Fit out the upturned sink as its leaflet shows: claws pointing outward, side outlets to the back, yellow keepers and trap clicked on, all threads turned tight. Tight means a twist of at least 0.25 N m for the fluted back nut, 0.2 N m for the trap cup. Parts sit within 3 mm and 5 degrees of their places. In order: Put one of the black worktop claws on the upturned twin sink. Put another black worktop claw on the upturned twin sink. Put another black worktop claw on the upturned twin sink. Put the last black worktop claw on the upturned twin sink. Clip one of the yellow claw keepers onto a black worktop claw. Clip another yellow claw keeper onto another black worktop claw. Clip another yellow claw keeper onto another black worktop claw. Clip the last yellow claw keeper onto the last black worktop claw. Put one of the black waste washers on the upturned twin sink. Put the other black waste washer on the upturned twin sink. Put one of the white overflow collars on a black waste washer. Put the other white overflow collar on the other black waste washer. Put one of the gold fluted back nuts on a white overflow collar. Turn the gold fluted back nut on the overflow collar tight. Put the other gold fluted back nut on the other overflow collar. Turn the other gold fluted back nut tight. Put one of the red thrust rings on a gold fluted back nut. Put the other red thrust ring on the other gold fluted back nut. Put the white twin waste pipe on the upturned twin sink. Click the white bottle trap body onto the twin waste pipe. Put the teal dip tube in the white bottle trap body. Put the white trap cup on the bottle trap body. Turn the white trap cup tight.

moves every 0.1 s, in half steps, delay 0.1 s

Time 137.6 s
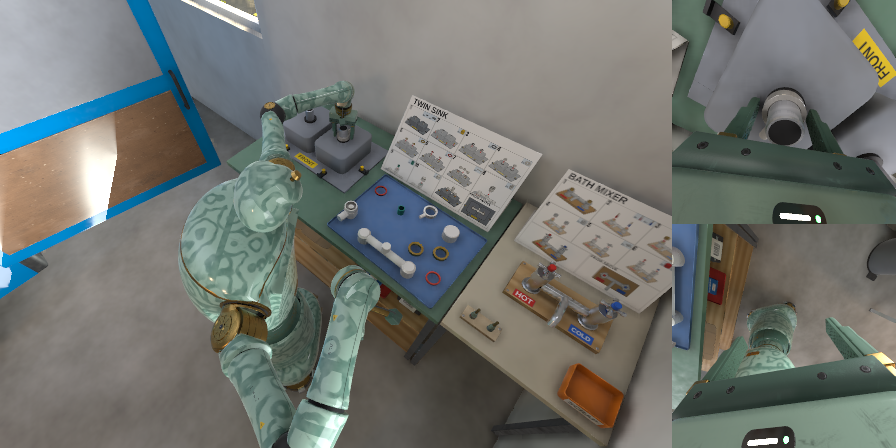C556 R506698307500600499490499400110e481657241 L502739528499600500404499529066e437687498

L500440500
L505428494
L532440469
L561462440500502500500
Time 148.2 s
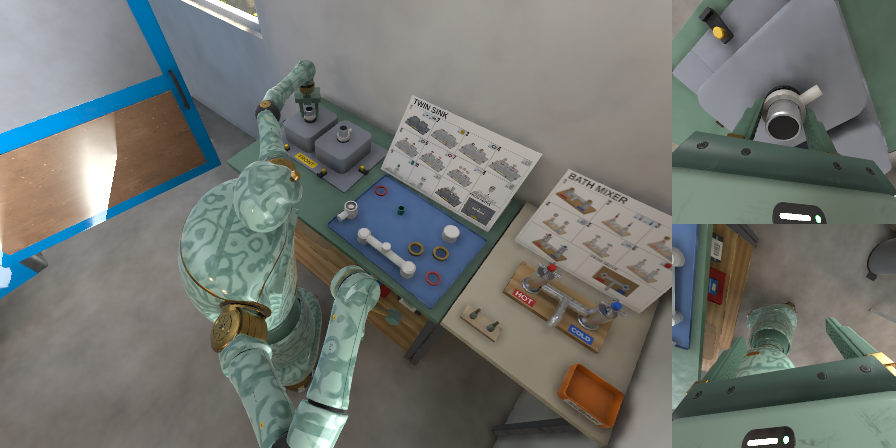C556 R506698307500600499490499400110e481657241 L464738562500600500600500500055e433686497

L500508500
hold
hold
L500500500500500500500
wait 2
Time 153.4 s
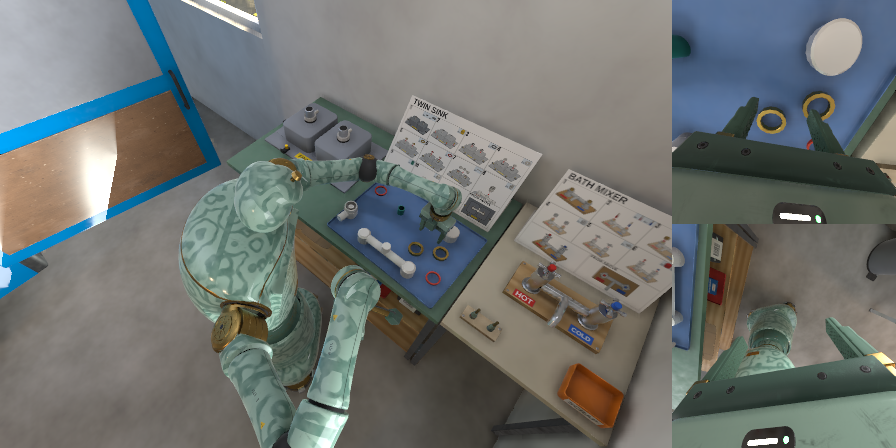C556 R506698307500600499490499400110e481657241 L583753404499600500569501427069e523707447

L540512452499508497500
L528508469500506496500
L517504486
L508500497
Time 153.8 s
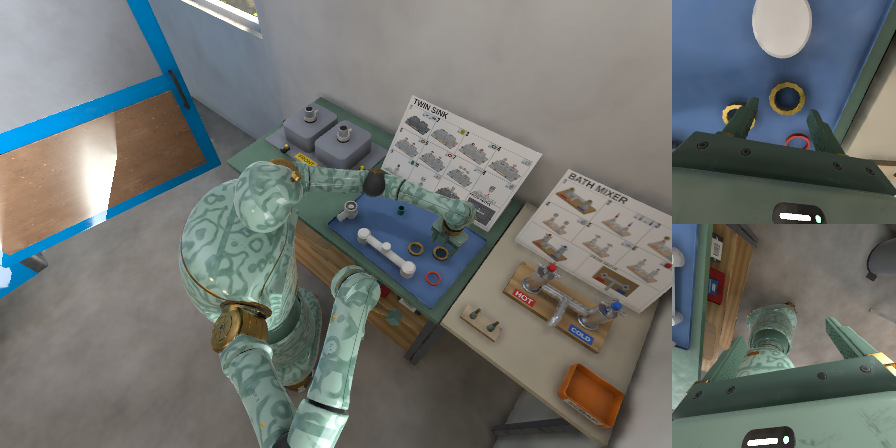C556 R506698307500600499490499400110e481657241 L590756394499600501565501424069e527706428

hold
hold
L499504502
L499520502
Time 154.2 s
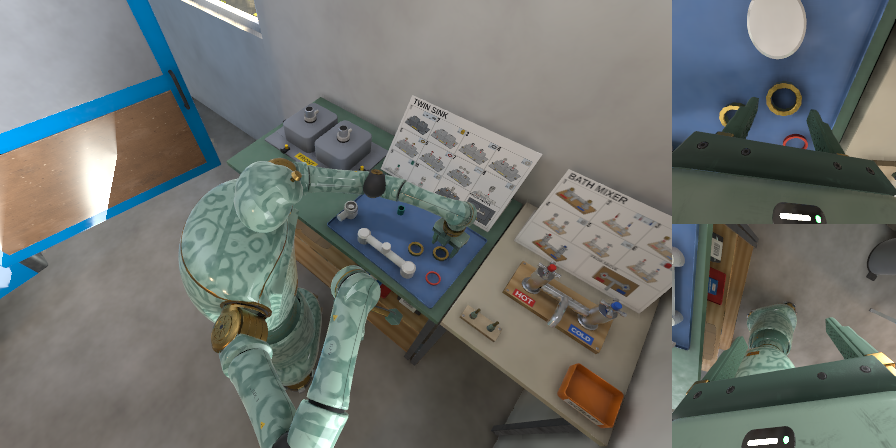C556 R506698307500600499490499400110e481657241 L591757394500600500565500424069e527706428

L502536501
L502536501
L500526500
L498516499
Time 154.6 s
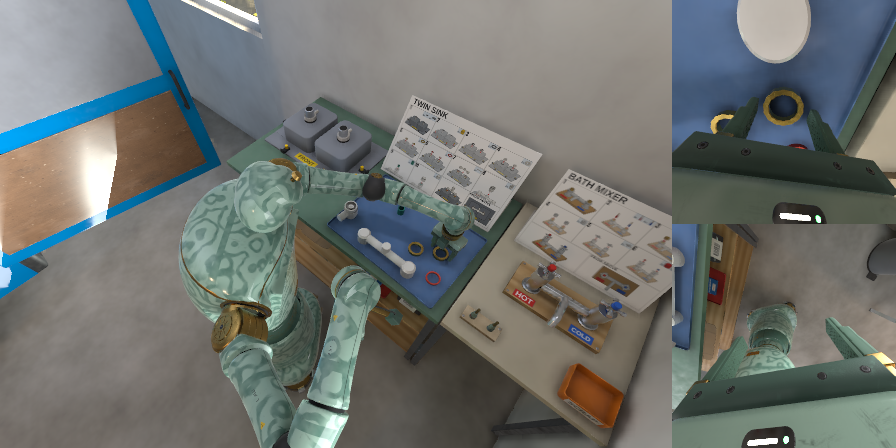C556 R506698307500600499490499400110e481658241 L591764394500600500565500424069e527709427

L498510499
hold
hold
L499498502500500500478
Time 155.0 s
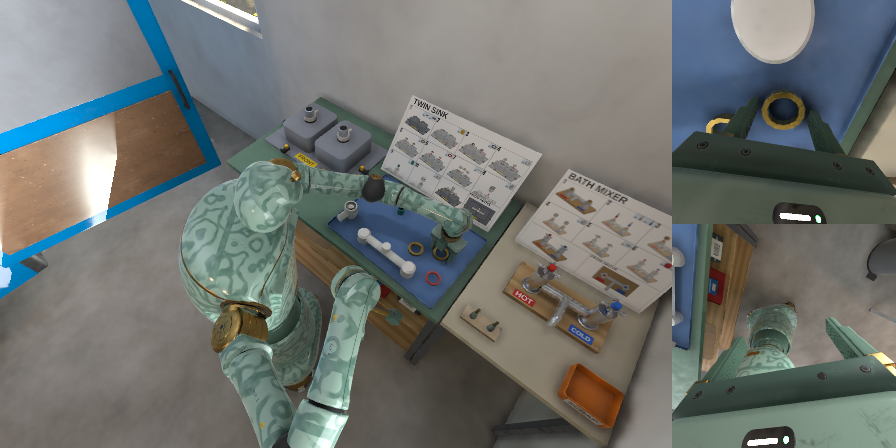C556 R506698307500600499490499400110e481657241 L591765394500600500565500424069e527709427

hold
hold
hold
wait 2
L496470509500498500500
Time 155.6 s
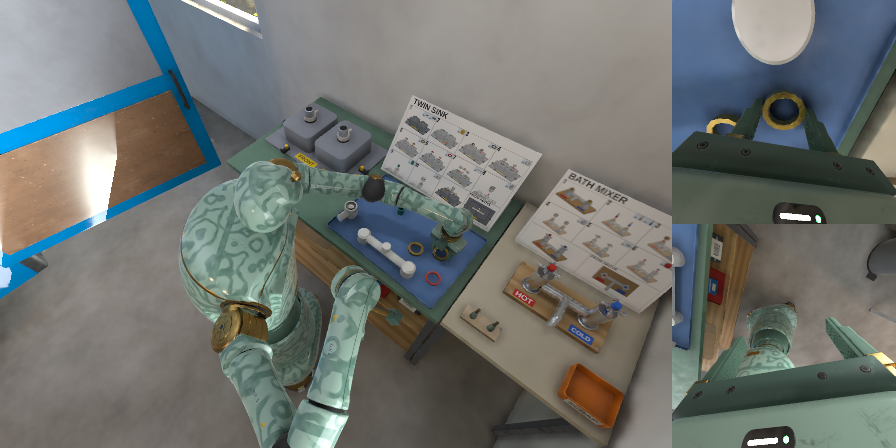C556 R506698307500600499490499400110e481657241 L591765394500600501565500424056e527709427

L489442524500494500500
L476426553498486499500
L461426579499478502500
L453442597499472502500
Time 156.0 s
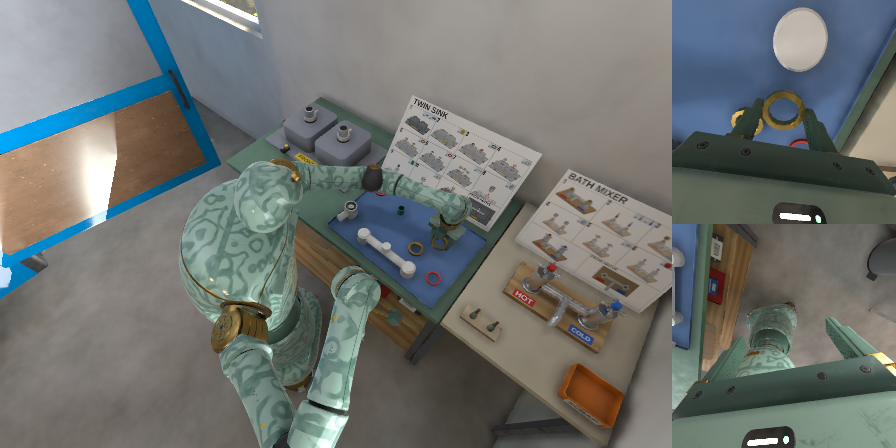C556 R506698307500600499490499400110e481658241 L588753402501600500570499429056e526707436

L449460606499468502500
L444470613501468503500
L442472612501468503500e443486599
L439472613499466502500
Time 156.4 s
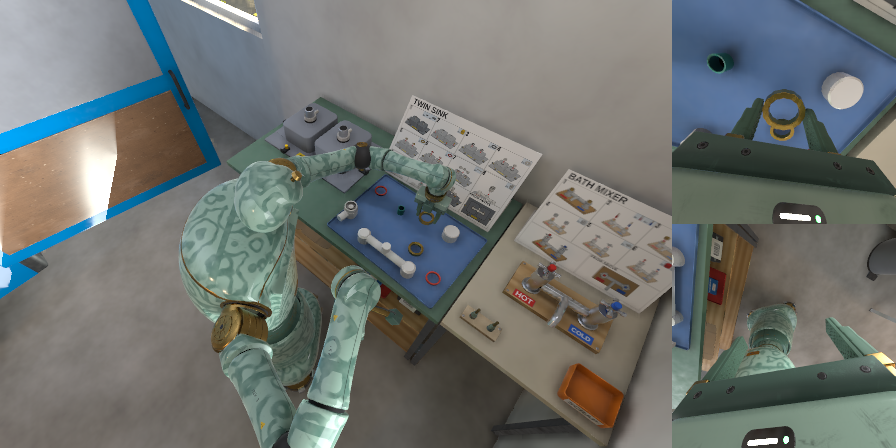C556 R506698307500600499490499400110e481658241 L575744427501600500586500449056e515702465

L438474610499466502500
L436474609499466502500
L435472607499466502500
L434472606501468503500
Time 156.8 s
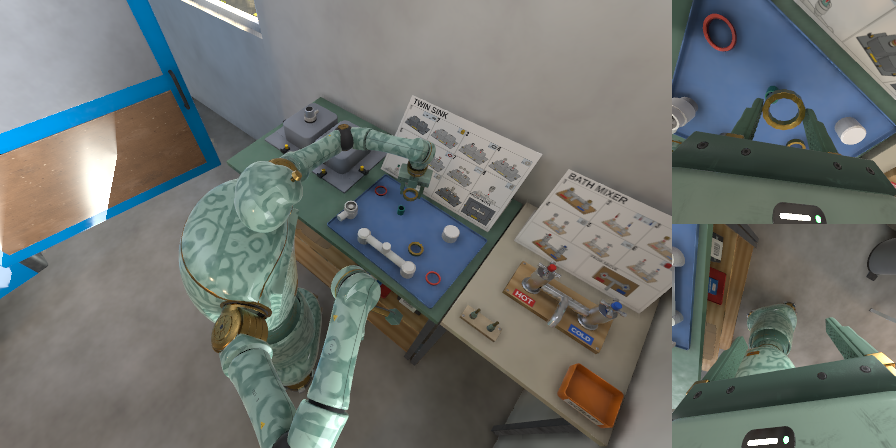C556 R506698307500600499490499400110e481658241 L562739450501600500596499472056e499697483

L432474605501468503500
L432474605500466500500
L431472602500466500500
L428472603499466502500
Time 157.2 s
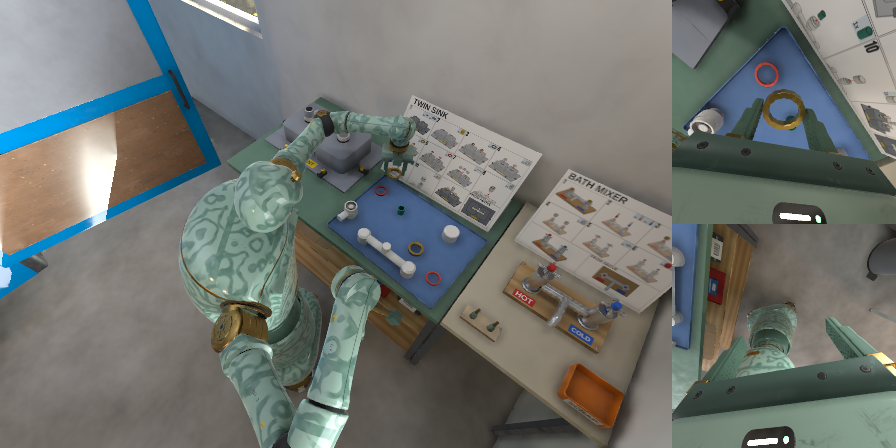C556 R506698307500600499490499400110e481658241 L548733473501600500600499496056e480691494

L427474601499468502500
L426474598500468500500
L424474597502466501500
L422472598502466501500
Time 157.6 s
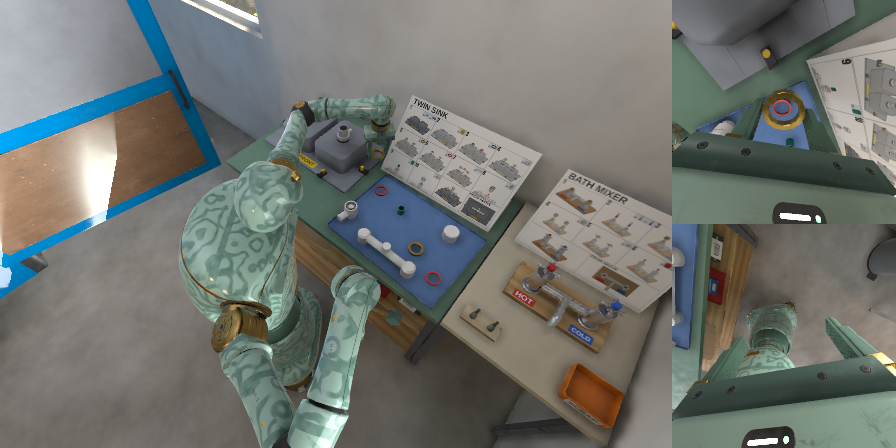C556 R506698307500600499490499400110e481658241 L532728494500600500598500520056e461685498

L422472598500468500500
L422474594500468500500
L420474593499468502500
L417478594501466503500
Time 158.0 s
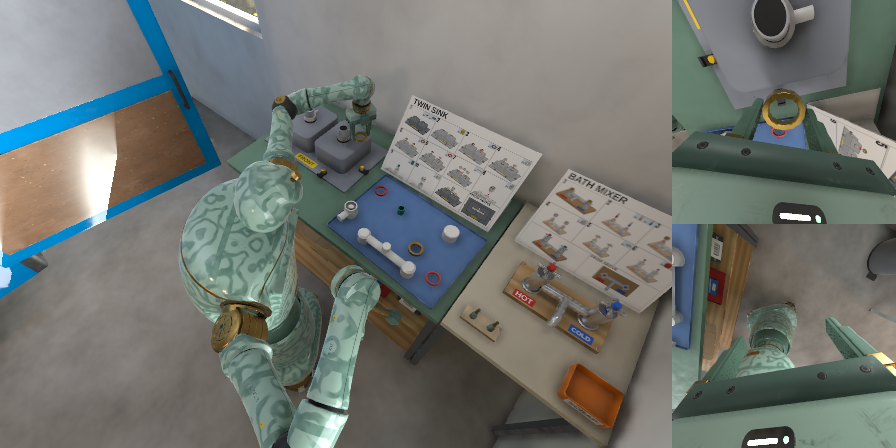C556 R506698307500600499490499400110e481658241 L515722515500600500590500543056e446680498

L416486591502466501500e451486493
L415490589502468501500e455496493
L413492590500468500500e463498494
L411494589500468500500e470496493
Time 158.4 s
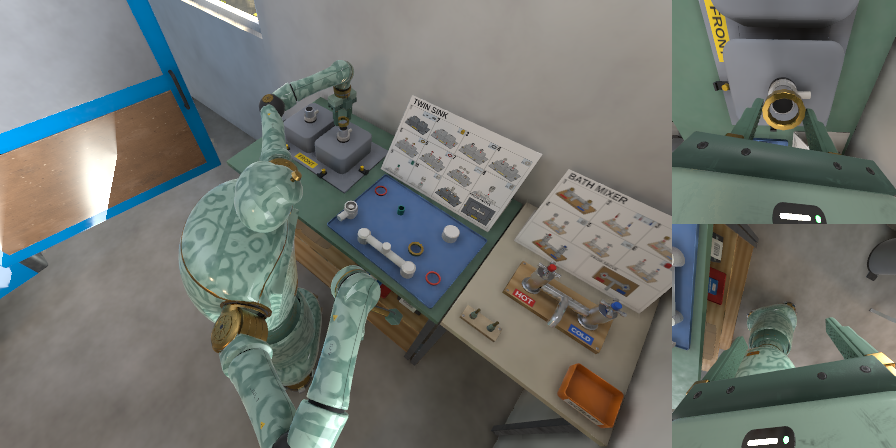C556 R506697307500600499490499400110e481657241 L497720535500600499577500564056e436678497

L412496587502468501500e482500496
L413496583502468501500e490502498
L417496576502470501500
L426496565502474501500
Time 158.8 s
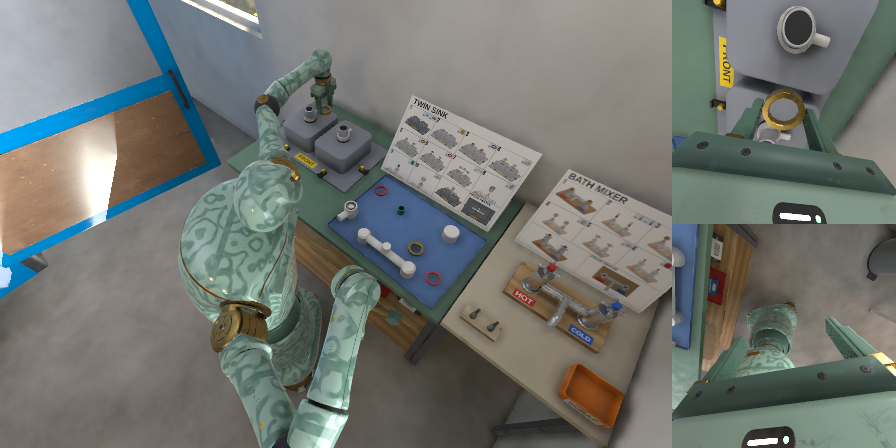C556 R506697307500600499490499400110e480657241 L480719550500600499562500579056e434678497

L443496551502480501500
L461496537502486501500
L476496524502492501500
L489498510
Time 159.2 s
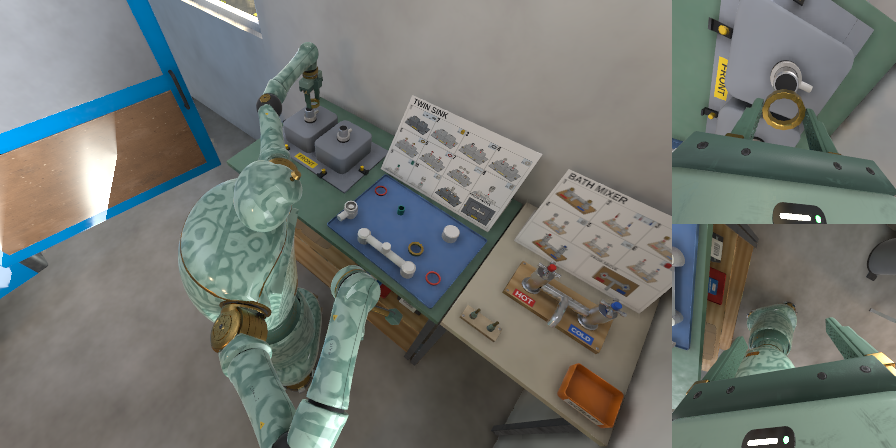C556 R506698307500600499490499400110e480657241 L468718561500600500550500587056e437678497

hold
L500498500
hold
hold
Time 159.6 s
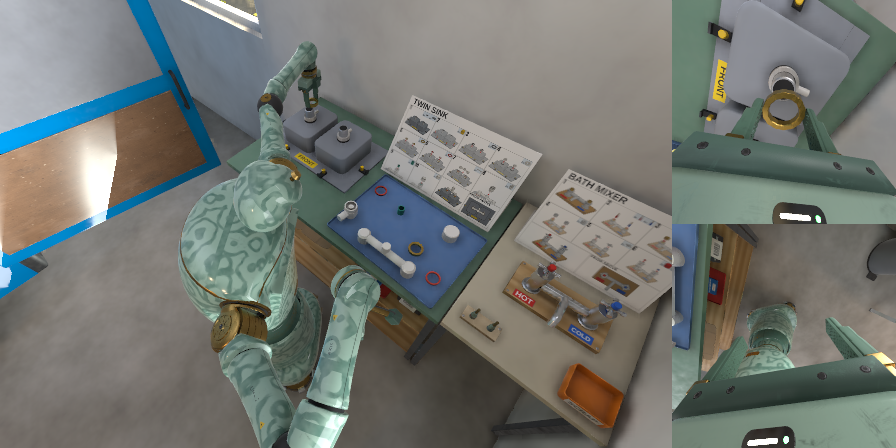C556 R506698307500600499490499400110e481657241 L468718561500600500550500587056e437678497

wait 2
L501498498
hold
L499498497
hold
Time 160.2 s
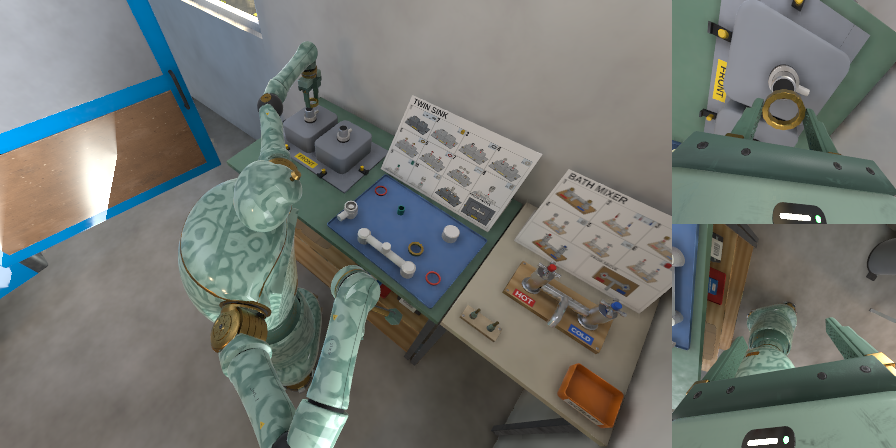C556 R506698307500600499490499400110e481657241 L468718561500600500550500587056e437678497

hold
hold
L488514503
L477526507
L477526507
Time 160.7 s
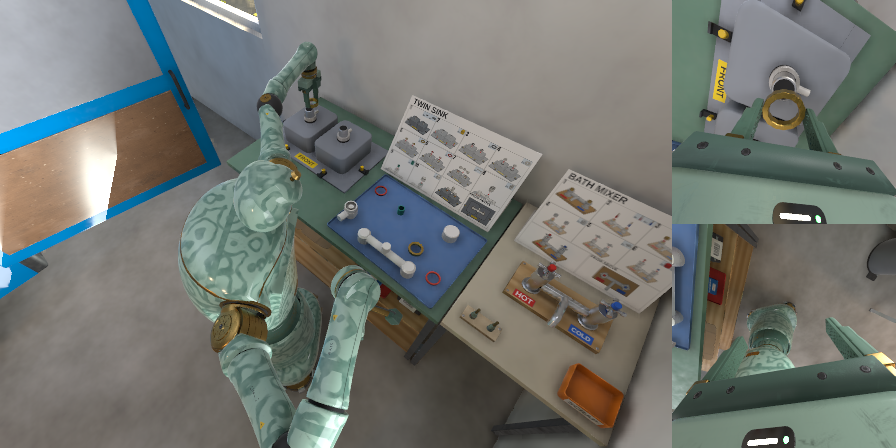C556 R506698307500600499490499400110e481657241 L466721561500600500550500587056e435679497

L484518506e496514500
L492512503e501514503
L498512499
L501514498
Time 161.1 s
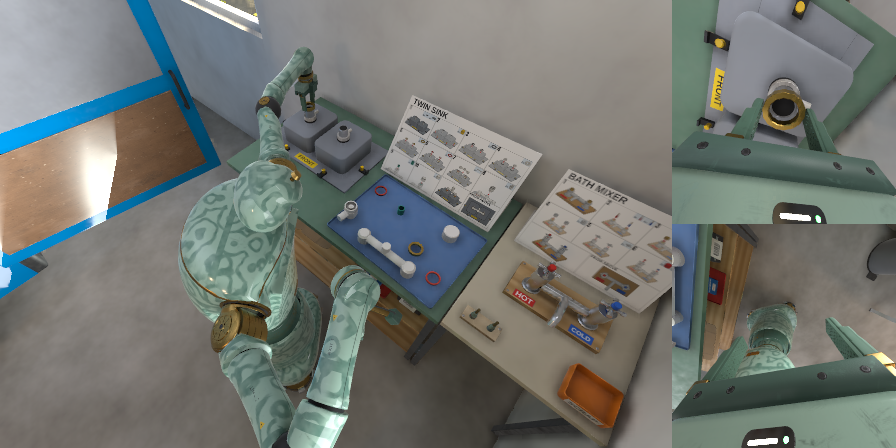C556 R506698307500600499490499400110e481657241 L463725563500600500550500587056e435682497

L500512500
L498506499
L500502500
hold
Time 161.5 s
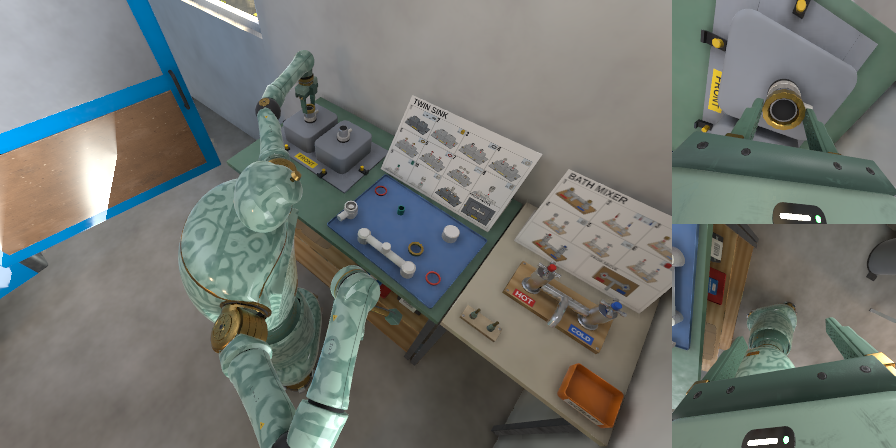C556 R506697307500600499490499400110e481657241 L464727562500600500550500587056e434682497

hold
L500514500
L500528500
L498526499
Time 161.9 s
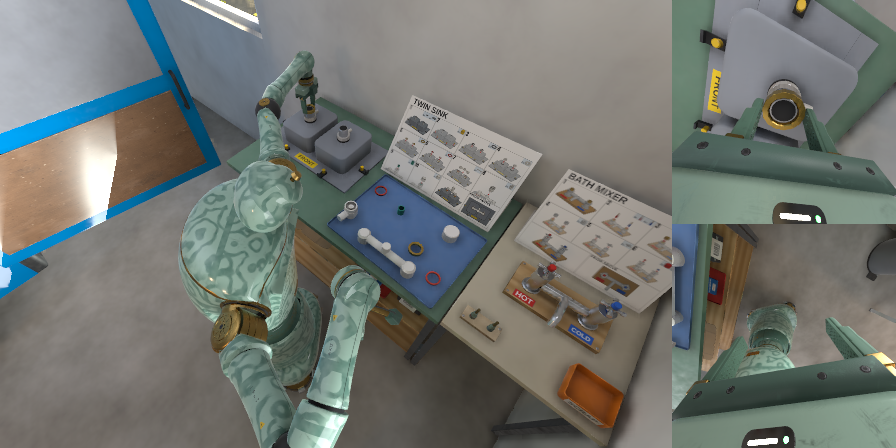C556 R506698307500600499490499400110e481657241 L464730562500600500550500587056e434683497

L498516499
L498508499
hold
hold
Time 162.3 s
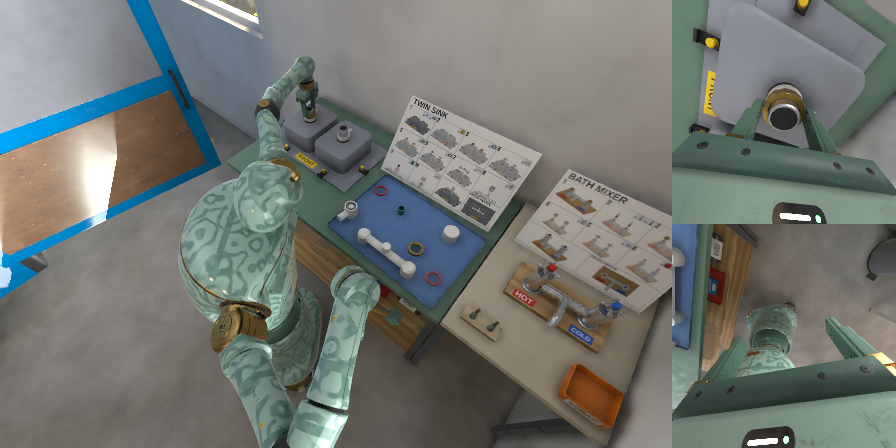C556 R506698307500600499490499400110e481657241 L464732562500600500550500587056e433684497

L499500502500546500506
L499496502502592501500
L499496502502610501500e503518503
L499494502500612500500
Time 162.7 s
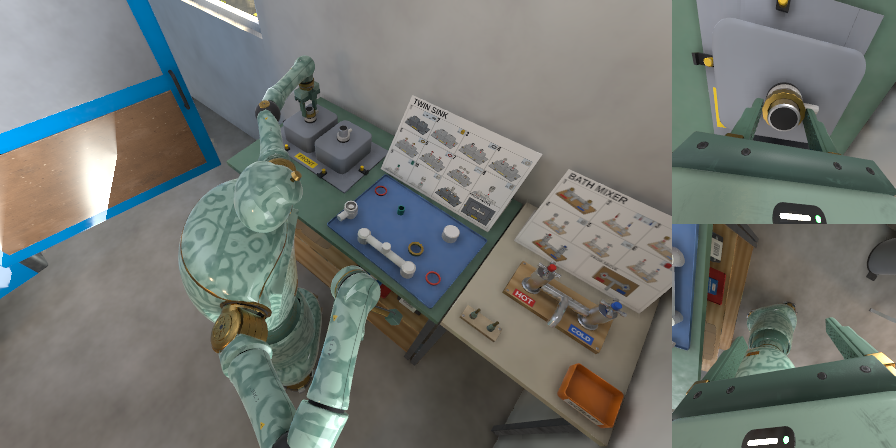C556 R506698307500600499490499400110e481657241 L464733562500600500581500559056e433686497

L499494502500614500500
L499494502503612499500e502518501
L501494503503612499500
L499494502502612501500
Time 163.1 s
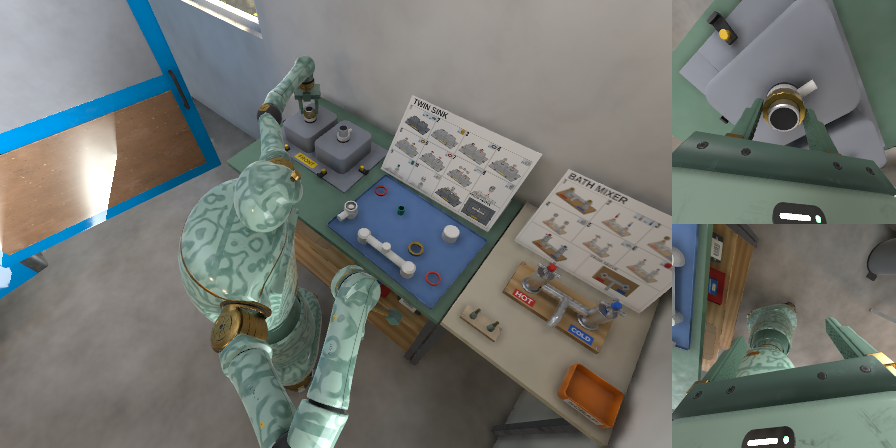C556 R506698307500600499490499400110e481657241 L464733562500600500599500489057e434689497

L499494502502612501500e505518498
L499494502503612499500
L499494502503612499500
L499494502502612501500
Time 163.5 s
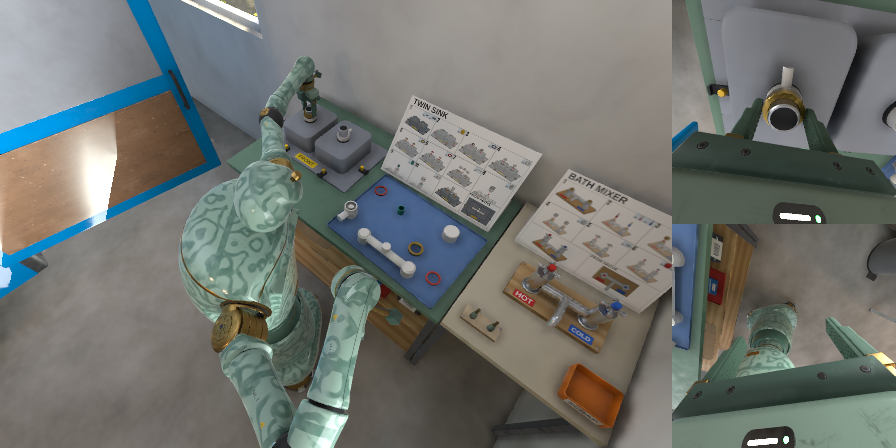C556 R506698307500600499490499400110e481657241 L464733562501600500551500414057e435693497

L499494502502612501500e512512503
L499494502503612499500
L498494504503614499500
L498494504503614499500e513514501
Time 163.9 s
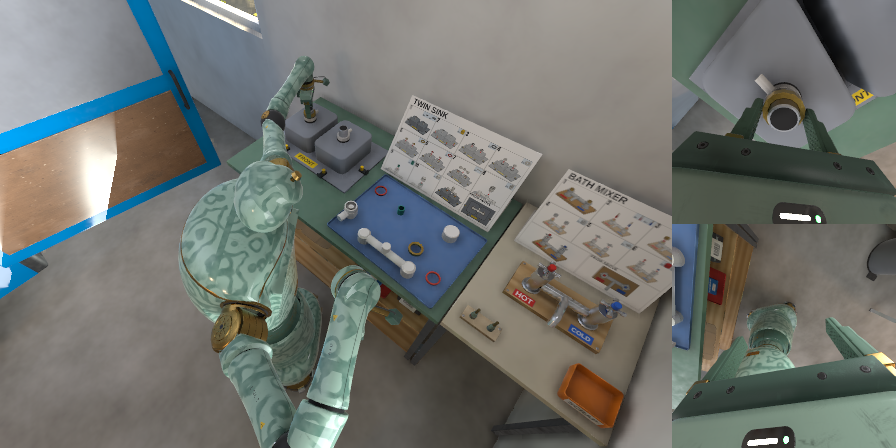C556 R506698307500600499490499400110e481657241 L464733562501600500471500404057e437696497

L500494504504614502500
L500494504504612502500
L500494504503612499500
L500494504503612499500e515510500
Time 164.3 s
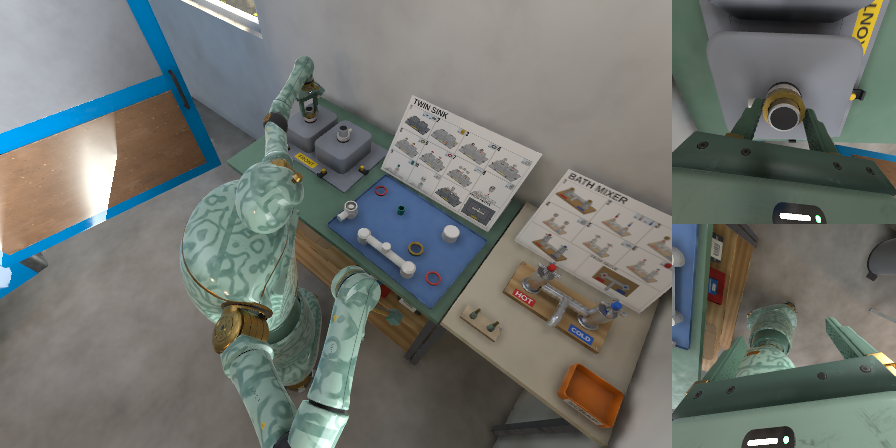C556 R506698307500600499491499400110e481658241 L464733562501600500414500448057e438698497

L501494503504612500500
L501494503502614501500
L499494502502612501500
L499494502502608501500
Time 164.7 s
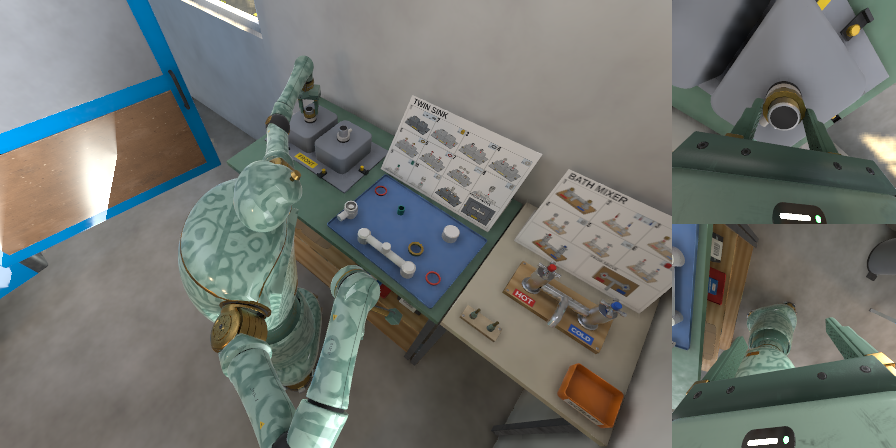C556 R506698307500600499490499400110e481657241 L464733562501600499404501529056e441700498

L499494502503586499500
L499494502503558499510
L499494502502532501509
hold
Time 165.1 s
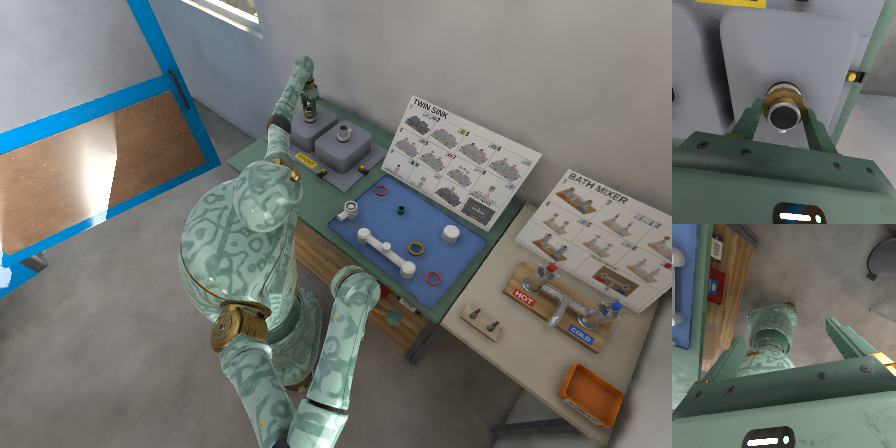C556 R506697307500600499490499400110e481657241 L464733562500600499441501581066e441700498

hold
L498500499500492500500
L498500499500452500500
L500500500500408500500
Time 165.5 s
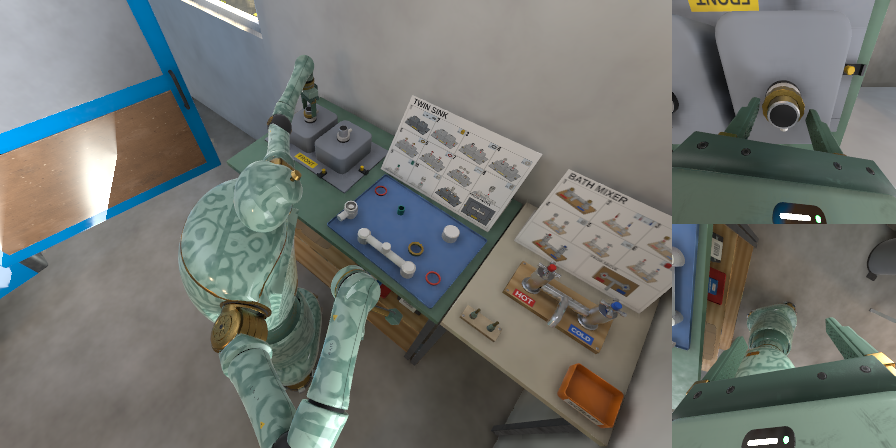C556 R506698307500600499490499400110e481657241 L464733562500600500441500581065e441700498

L500500500501388498500e488492501
L498498499499384497500
L500498500499386497500e492494498
L500500500500386500500
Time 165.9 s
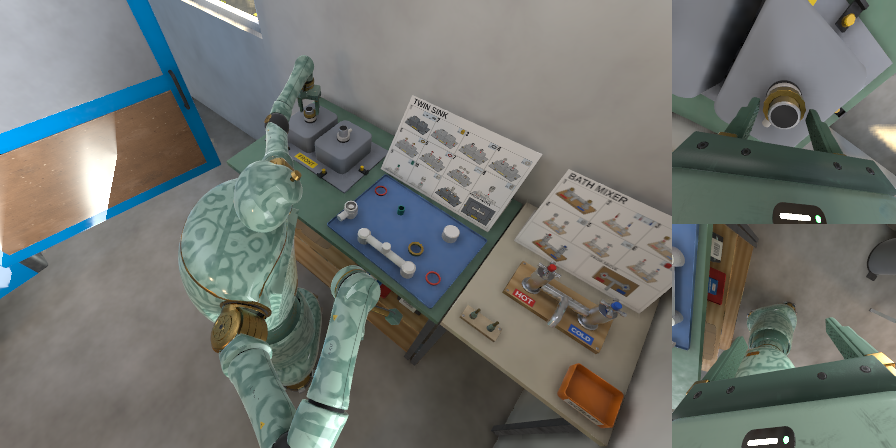C556 R506698307500600499490499400110e481657241 L464733562501600500402501518065e439698497

L500500500500384500500
L498500499498384499500e491488500
L498500499498384499500
L498500499498384499500
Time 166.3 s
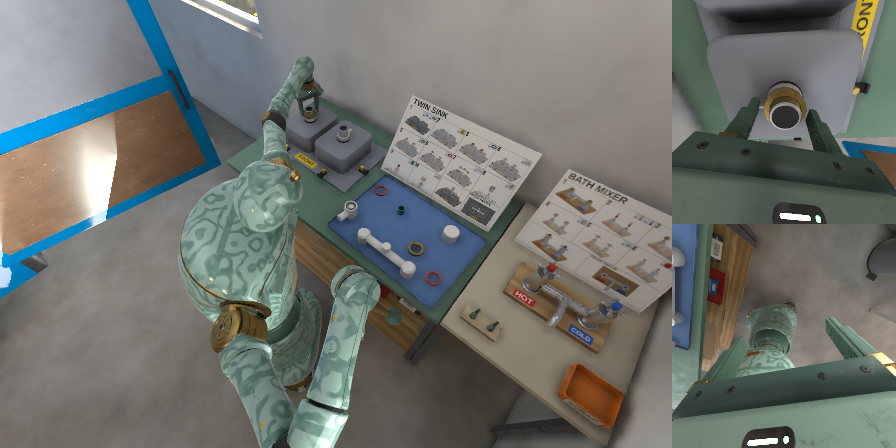C556 R506697307500600499490499400110e481657241 L464733562501600500429501429065e436695497

L498498499500384500500e492492498
L500498500500384500500
L500500500498386499500
L500500500499384497500
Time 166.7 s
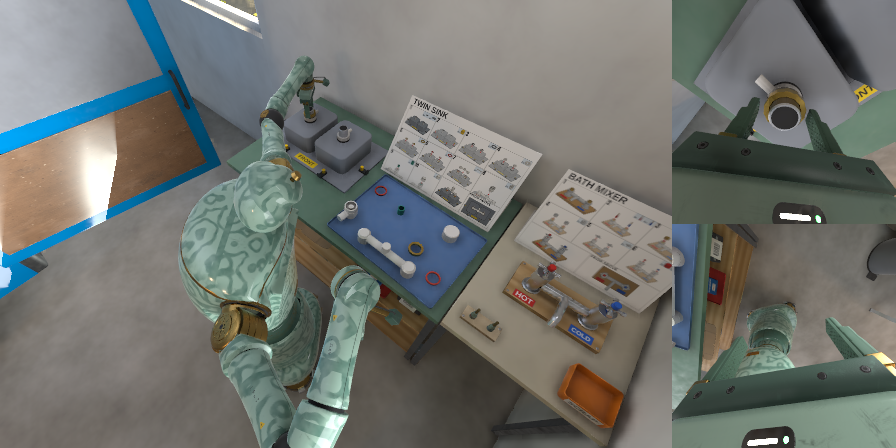C556 R506698307500600499490499400110e481658241 L464733563500600501508501400065e435692497

L498500499500386500500e494488499
L498500499498384499500
L500500500498384499500
L498500499500384500500
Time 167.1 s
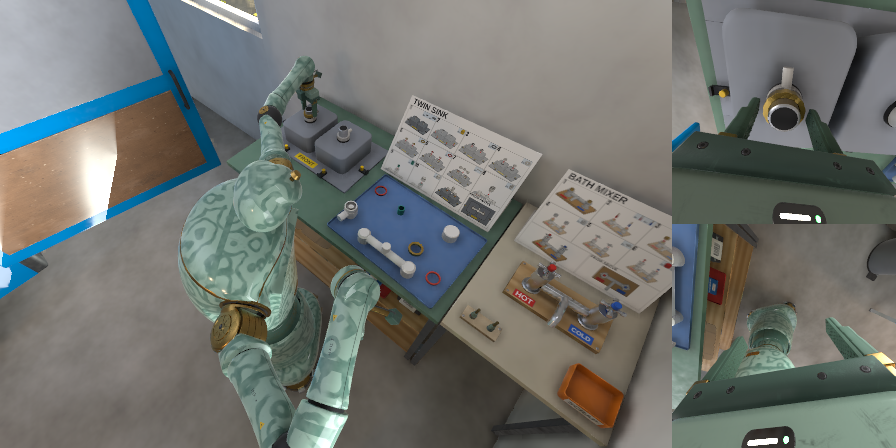C556 R506698307500600499490499400110e481657241 L464733563500600501581500441065e434689497

L498498499500384500500e496486498
L498498499498386499500
L500500500498386499500
L498500499500386500500
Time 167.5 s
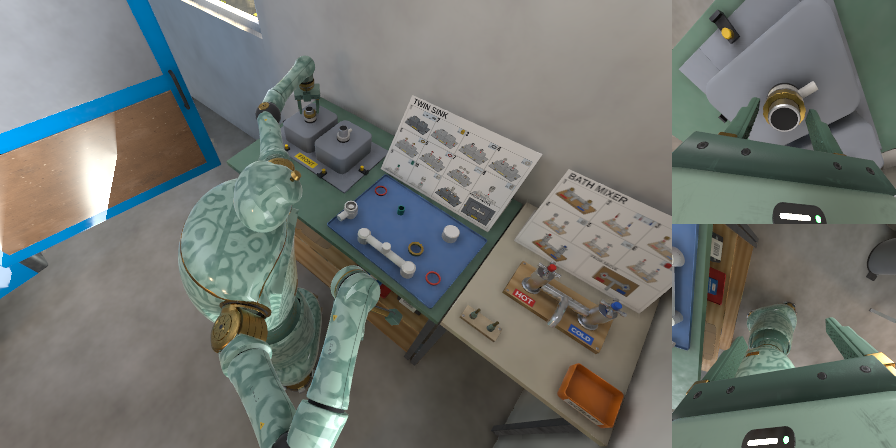C556 R506698307500600499490499400110e481657241 L464733562500600500599500513065e434686497

L498500499500384500500e497484497
L498500499500384500500
L500500500500382500500
L498498499500388500500
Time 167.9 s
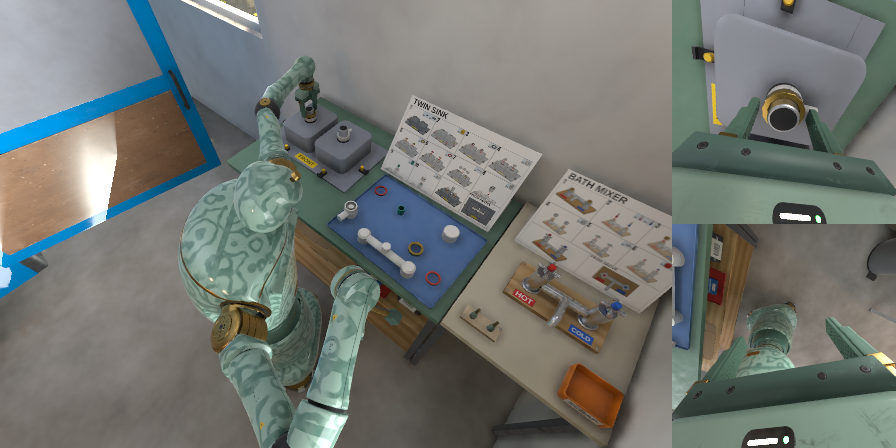C556 R506698307500600499490499400110e481658241 L464733562499600500555500584065e434682497

L498498499500414500500e502490501
L500500500500442500487
L500500500501472498500
L497500501501490498500
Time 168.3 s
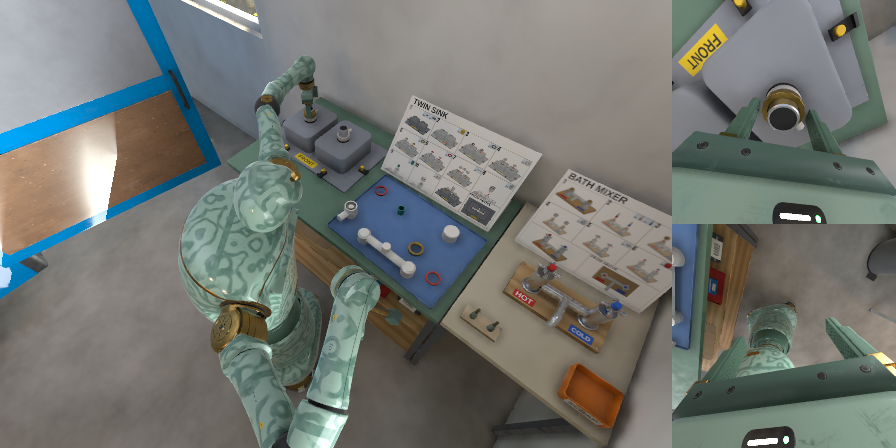C556 R506698307500600499490499400110e481657241 L464733562500600500490500599056e434679497

hold
hold
hold
L499500502500548500500
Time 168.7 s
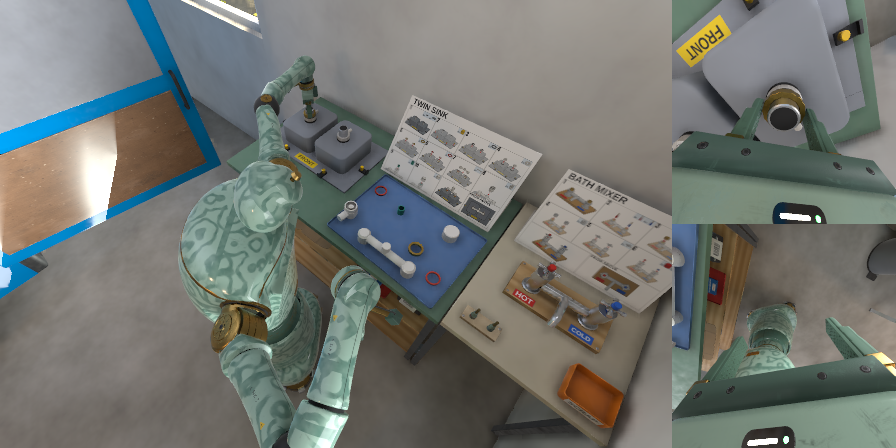C556 R506698307500600499490499400110e481657241 L464733562500600500488500599056e434679496

L500500500502596501500
L500500500502614501500
L499498502500616500500e500524500
L499498502500614500500
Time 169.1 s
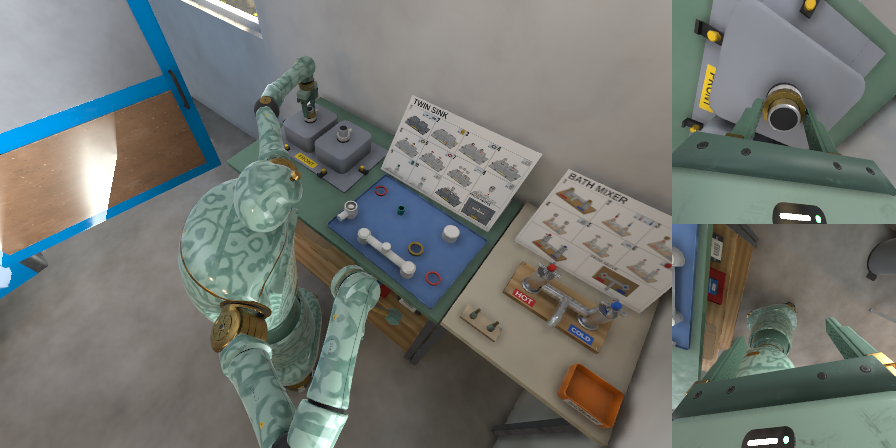C556 R506698307500600499490499400110e481657241 L464733562499600500560500580056e434682497

L499498502501614498500
L500498500503614499500
L500498500503614499500e497524501
L500498500501614498500
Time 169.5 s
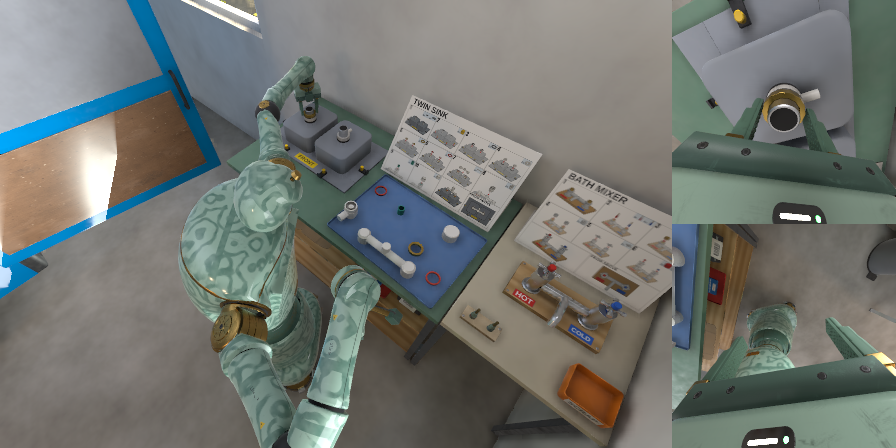C556 R506698307500600499490499400110e481657241 L464733562499600501600501507056e433686497

L500498500500614500500
L500498500502614501500
L500498500502616501500
L500496500500614500500e505520498
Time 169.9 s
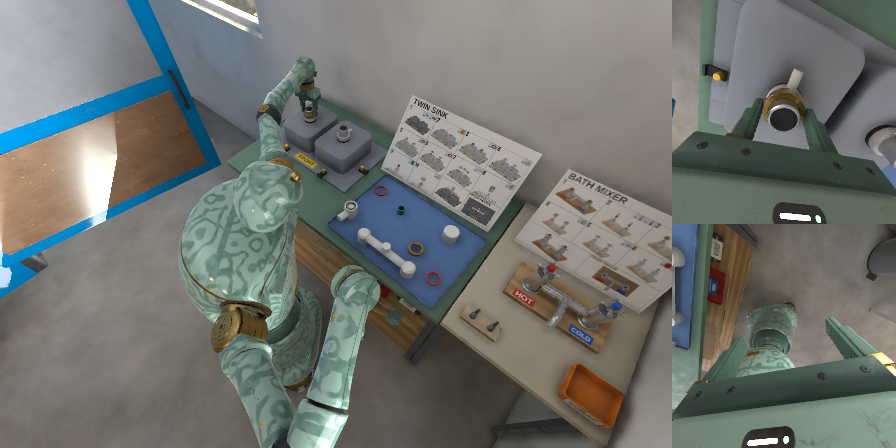C556 R506697307500600499490499400110e481657241 L464733562500600501571501429056e434690497

L499496502500614500500
L499496502502614501500
L499496502503614499500e506516501
L499496502502614501500
